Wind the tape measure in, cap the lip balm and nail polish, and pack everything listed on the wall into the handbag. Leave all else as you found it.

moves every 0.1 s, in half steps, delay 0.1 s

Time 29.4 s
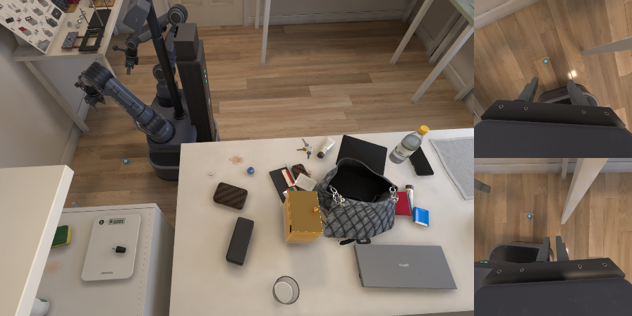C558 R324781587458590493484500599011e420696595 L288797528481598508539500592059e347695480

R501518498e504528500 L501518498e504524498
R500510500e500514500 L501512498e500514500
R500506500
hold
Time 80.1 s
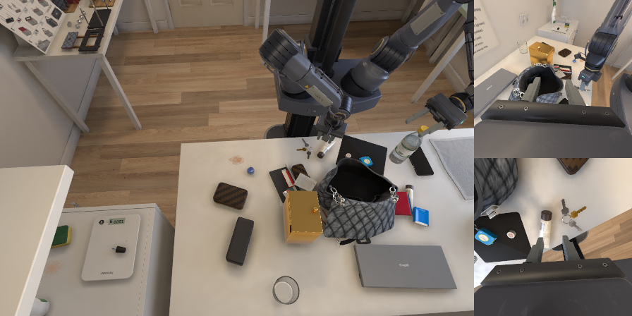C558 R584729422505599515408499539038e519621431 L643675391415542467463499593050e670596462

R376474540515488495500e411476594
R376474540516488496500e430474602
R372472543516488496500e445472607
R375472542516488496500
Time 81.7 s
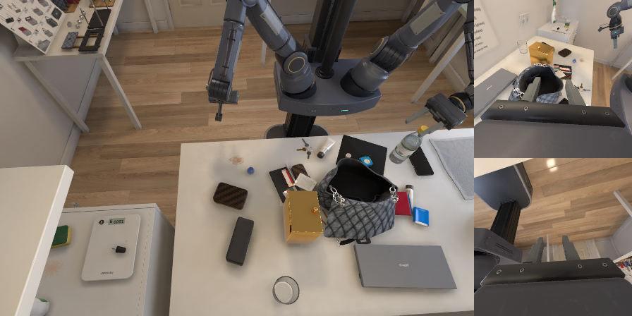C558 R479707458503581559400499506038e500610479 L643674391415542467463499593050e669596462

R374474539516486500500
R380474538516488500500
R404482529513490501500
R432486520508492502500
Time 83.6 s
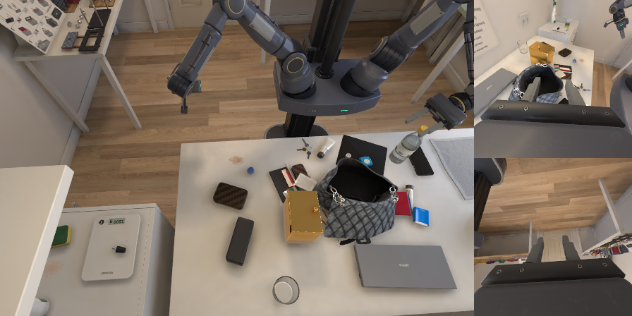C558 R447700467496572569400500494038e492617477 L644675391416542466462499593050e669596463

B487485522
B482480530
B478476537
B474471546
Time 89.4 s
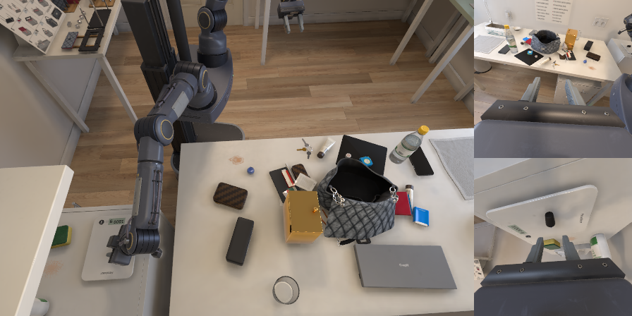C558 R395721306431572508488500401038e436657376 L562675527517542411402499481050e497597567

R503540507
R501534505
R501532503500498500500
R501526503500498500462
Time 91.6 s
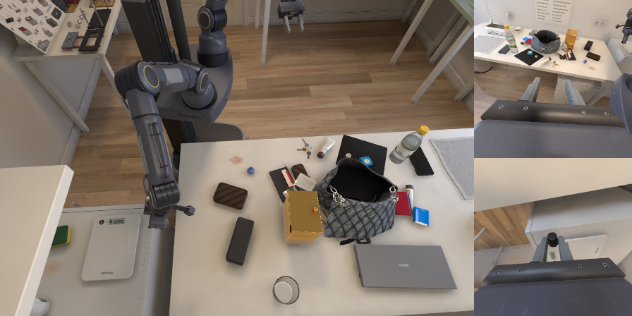C558 R434719332472596500500500400021e430620397 L562675527517542411402499481050e497597566

R613498579502490457500e493460543
R615498580503490455500e503462539
R615498580506490455500e516464535
R613496579505490456500e521470531
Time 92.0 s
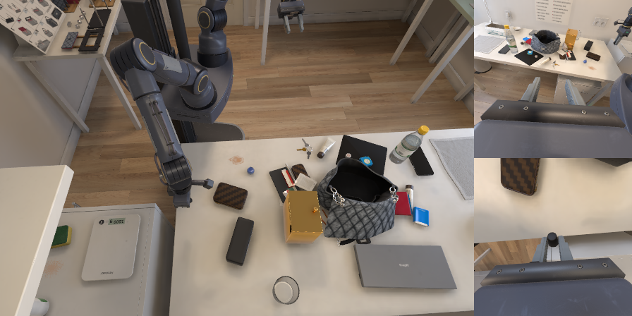C558 R458718348502600500508500400021e431611405 L562675527517542411402499481050e497596566

R617496581505492456500e520474526
R617496581506492455500e515482518
R613496577508490456500
R613496577507490457500
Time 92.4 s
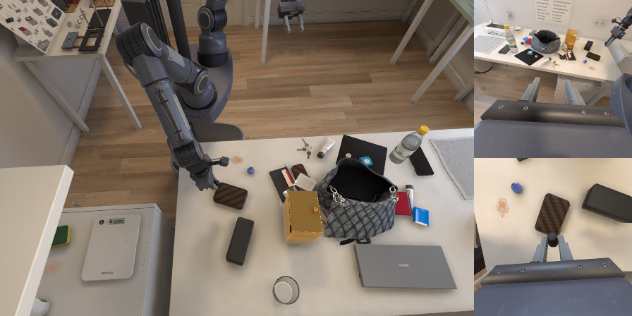C558 R483718365531595505514500401021e434608409 L563675527517542411402499481050e497597566

R615496580508490456500
R615498580509490457500
R611496575511492458500
R613496577509492457500
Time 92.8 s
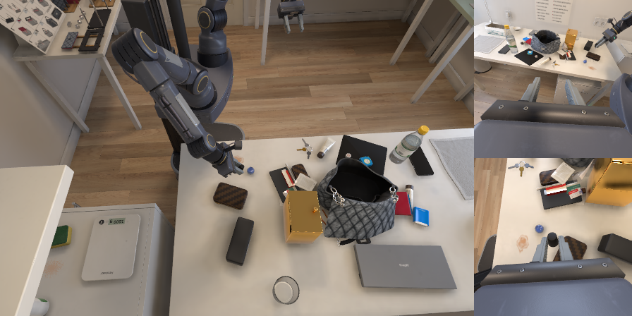C558 R507718381557581513522501402021e428615403 L562675527517542411402499481050e497597567

R601496572509492461500
R580494557507492469500
R555494540503494479500
R529498522503498488500
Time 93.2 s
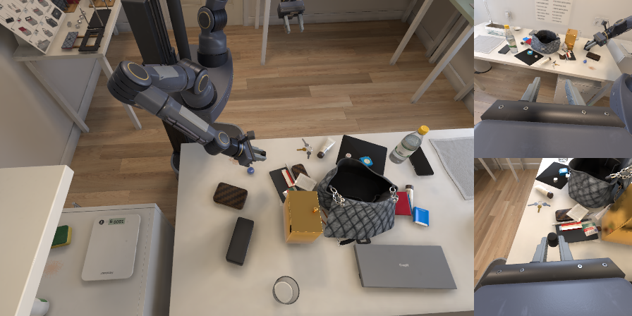C558 R526717394574563521527500404021e424630391 L563675527517542411402499481050e497596567

hold
R499498502
hold
hold
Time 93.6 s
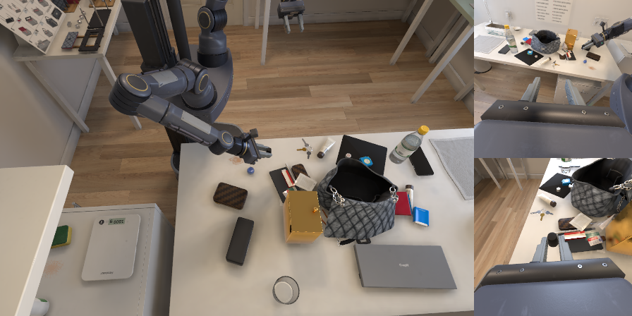C558 R529717396576561522528500404021e424632390 L563675527517542411402499481050e497597567

B502502496
B506507490
B512512481
B517517474
B522521466
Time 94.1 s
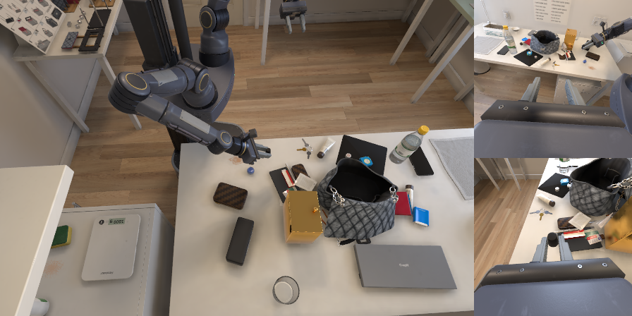C558 R528717395577560519524500403021e423632395 L567674526513542410401500485050e505597568

B526525459
B531529452
B534532446
B538535441
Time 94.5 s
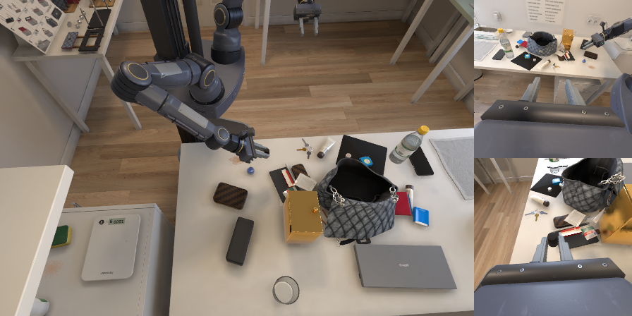C558 R527717395579561509512500401021e422632408 L581675519502542409400499497050e526597568

B543539433
B547543429
B549545425
B551546421
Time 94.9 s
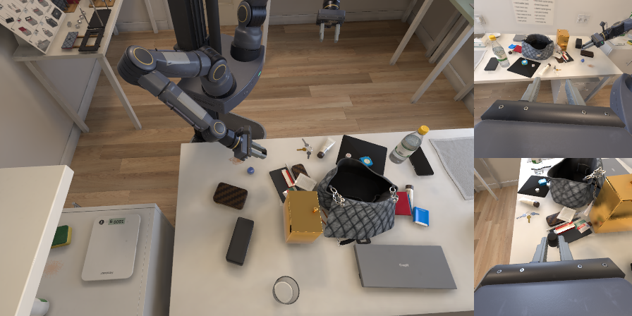C558 R524717394579560494492500400021e424632428 L601675505484542410401500517050e559596564

B553547420
B555549417
B555549416
B557550413
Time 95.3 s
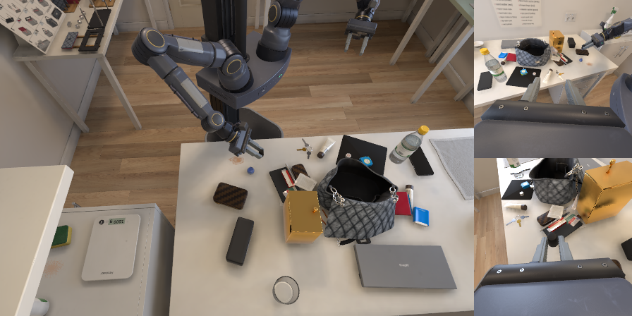C558 R521717394576561475469500405021e432632451 L623675484464542417408499540050e595597550

B557550413
B555549416
B555549416
B554548418
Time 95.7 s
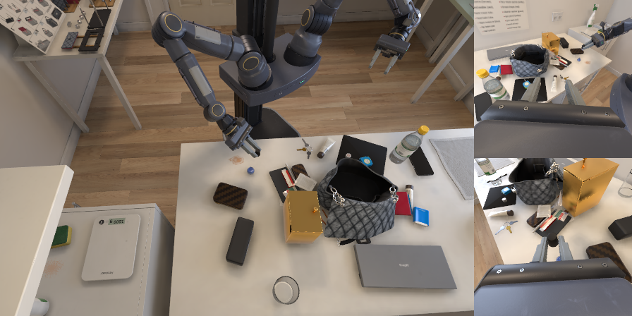C558 R517717394567561457446500416021e445632472 L638675456444542429421499562050e628597527

B551546423
B549544425
B547542428
B544540431
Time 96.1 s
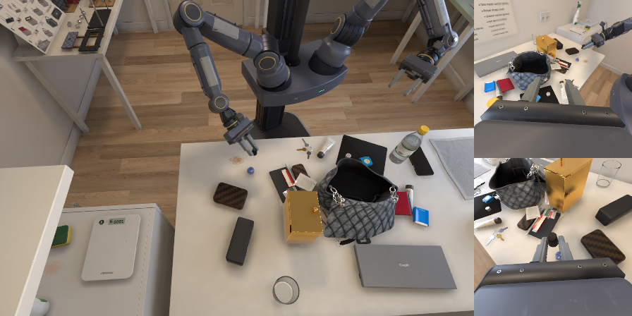C558 R514717396556561443428500430021e461632487 L646675428429542443437499578050e652597501

B540537438
B535533445
B532530451
B527526458
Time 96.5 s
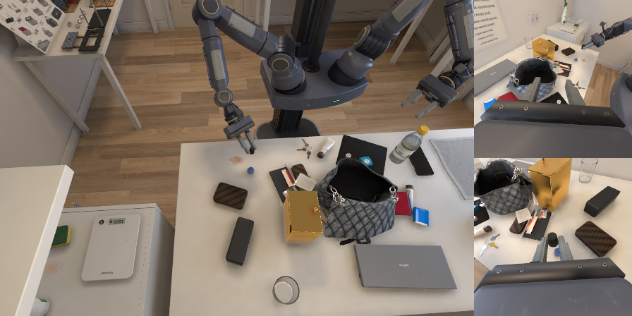C558 R512717397545561434417500444021e475632496 L648675406420542457452499588050e665596478

B523522464
B518517471
B513513479
B508508487
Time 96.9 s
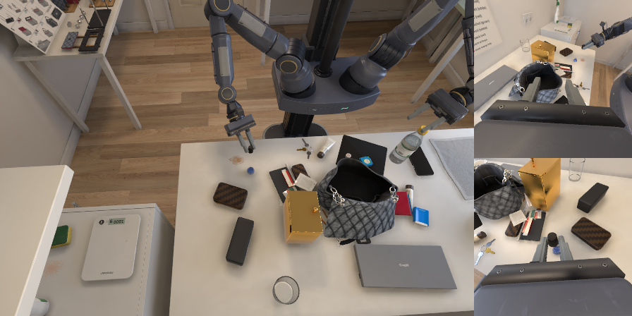C558 R511717398538561430412500452021e483632500 L647675393416542465461499592050e671596464

hold
hold
hold
hold
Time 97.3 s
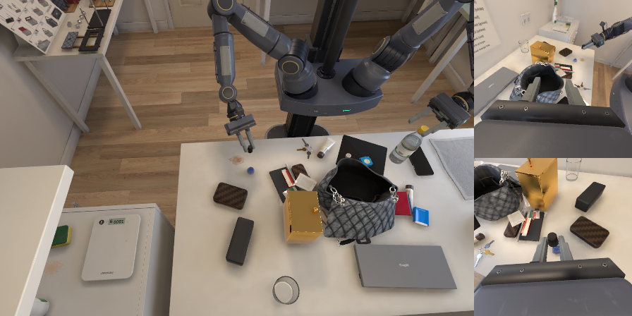C558 R510717398537561429411500454021e484632500 L646675392416542466462499593050e672596463

hold
hold
R501498503
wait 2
R504524493
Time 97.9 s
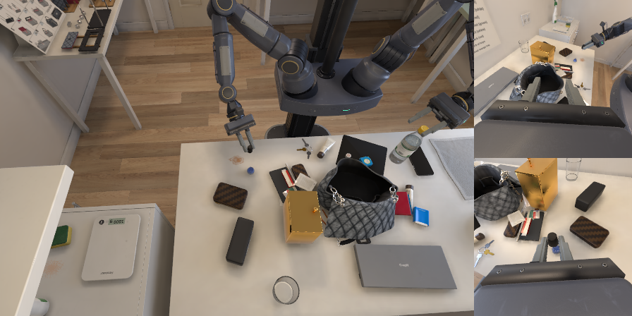C558 R510717398537561429411500454021e484632500 L646675391416542466462499593050e671597463

R507550484
R507568476499500497500
R507572476
R506564485
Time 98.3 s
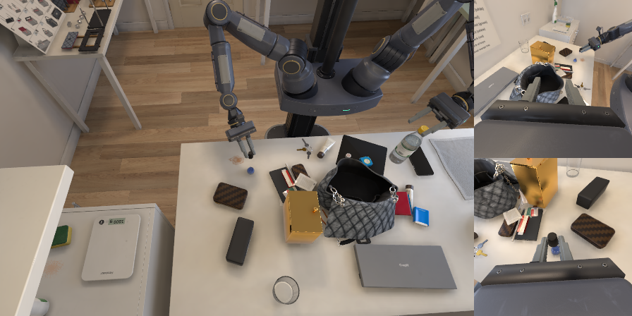C558 R511728394538560429411501454021e476646495 L646675391416542466462499593050e671597463

R506552494
R502538501
R502524501
R502512501
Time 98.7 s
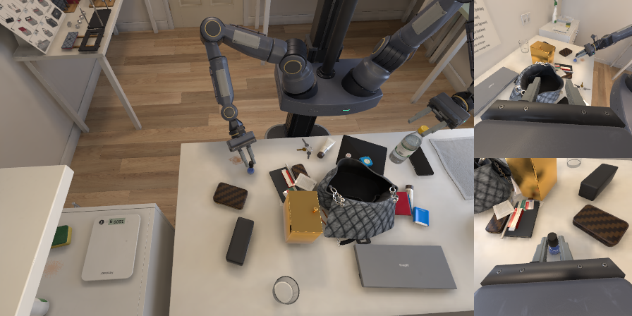C558 R512739392538560429411501454021e473655492 L646675391416542466462499593050e671596463

R501502503500500500500
hold
hold
hold
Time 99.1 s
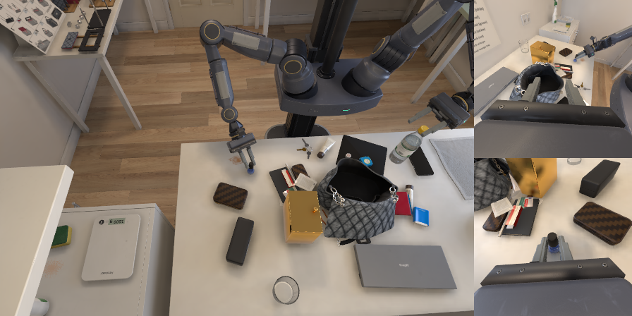C558 R512740392538560429411501454021e473655492 L646675391416542466462499593050e671597463

R502498501
R502498501502500501500
R503500499510500506500
R503504499522500511500
R503504499525500513500
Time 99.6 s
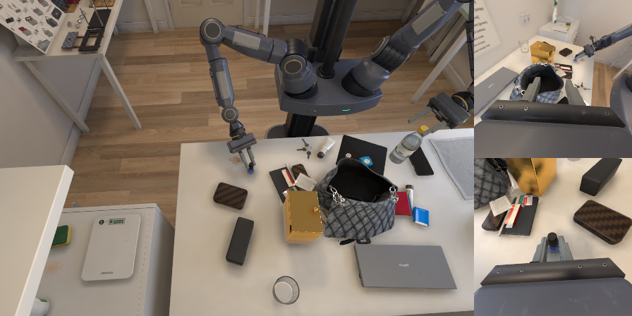C558 R512740392536566434411502454021e475648485 L646675391416542466462499593050e671596463

R501502498522500513500
R500502500514500508500
R499504502
R500504504500500500500
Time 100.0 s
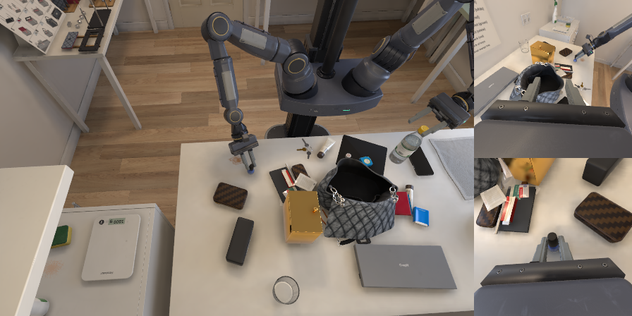C558 R512741392531575442411502454021e480638475 L646675391416542466462499593050e672596463

R500504504497500498500
R501502503493500496500
R501502503487500495500
R501502503482500491500
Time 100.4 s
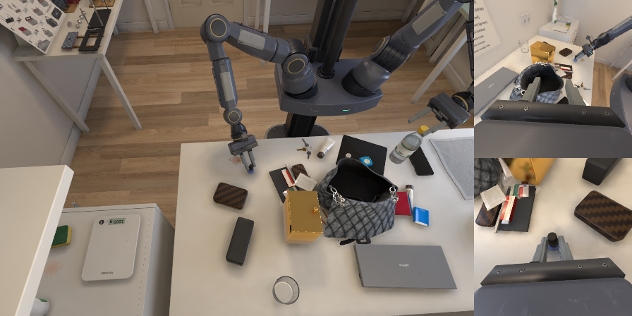C558 R512742392533571438411501454021e477643480 L646675391416542466462499593050e672596463

R501502503479500488500
R501504503483500490500
R501506503487500495500
hold
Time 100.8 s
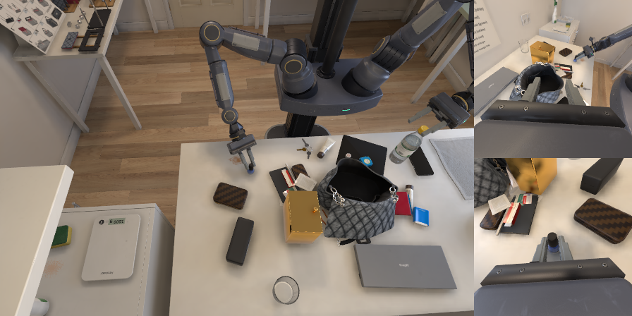C558 R512742392538560429411501454021e473657492 L646675391416542466462499593050e671596463

hold
hold
hold
hold
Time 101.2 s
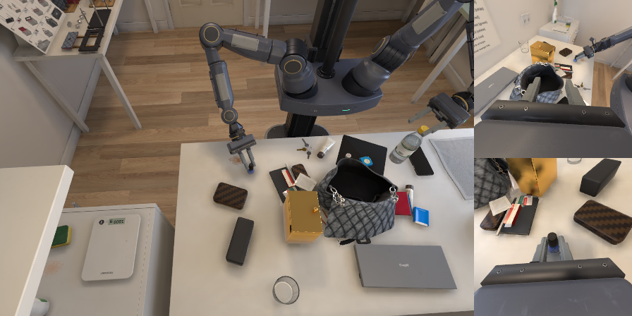C558 R512742392538559429411501454021e473658493 L646675391416542466462499593050e671597463

hold
R500500500506500501500
R500496500510500503500
R503494499515500509500
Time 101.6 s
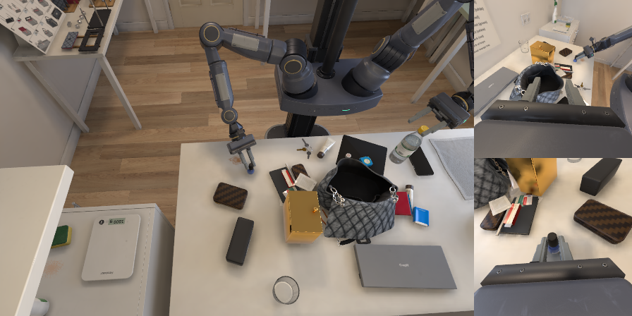C558 R512742392537562431411501454021e473655490 L646675391416542466462499593050e672597463

R505494499521500512500
R504496500523500512500
R502498501520500510500
R499500502510500506500
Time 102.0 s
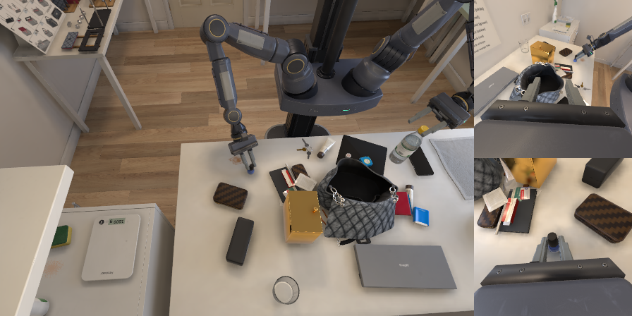C558 R512741392532574441411502454021e479639477 L646675391416542466462499593050e672596463

hold
R499502502
R501500503
R500500504
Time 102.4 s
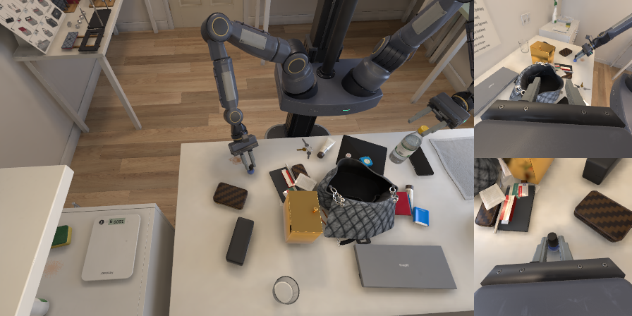C558 R512742392531575442411502454021e480638475 L646675391416542466462499593050e672596463

hold
R500500504
R501500503498500499500
R501502503493500496500
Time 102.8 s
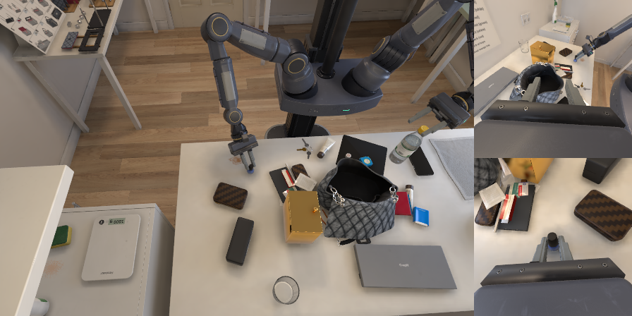C558 R512742392532575442411502454021e479639476 L646675391416542466462499593050e672596463

R501502503487500495500
R501502503484500493500
R502502501485500491500
R502504501486500492500
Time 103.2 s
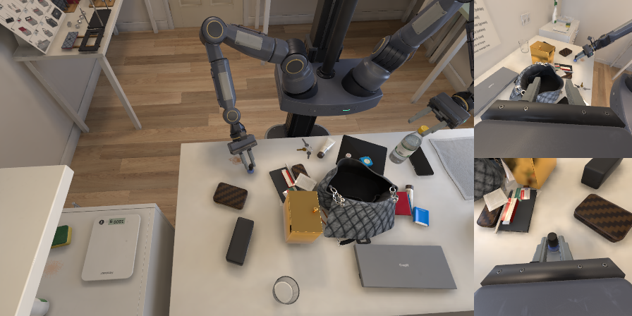C558 R512742392535566434411501454021e475650486 L646675391416542466462499593050e672596463

R502504501488500493500
R502506501491500495500
R502506501495500497500
hold
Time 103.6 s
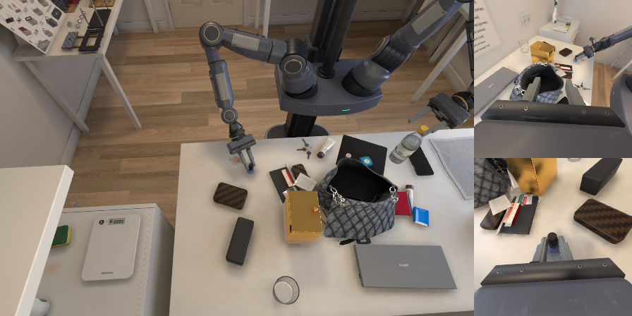C558 R512742392538560429412501453021e473658492 L646675391416542466462499593050e671596463

hold
R502508501
hold
hold
